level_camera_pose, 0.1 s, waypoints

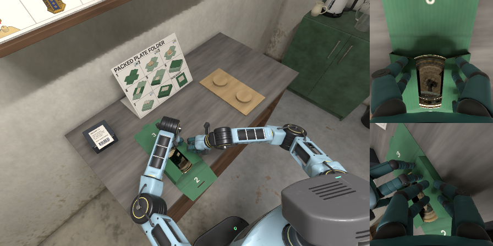R 29 867 451, -53 82 23, 85 53 7, 6, tips 18 -11 131, 19 11 131, -19 21 134, -19 -11 131. L -76 884 454, -7 99 8, 75 0 66, 90, tips 19 53 131, 19 -52 131, -19 -52 131, -19 52 131. Base. Camera 1745, 0 83 56, 100 0 0
R507717363447582523585553507006t500500500i500500500m500500500r500500500 L481721364493599508575500566090t500500500i500500500m500500500r500500500 B500500500

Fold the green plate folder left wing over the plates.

R504714359451581533586541530005i500500501m500495499 L481723364494599509574499567090m500507501
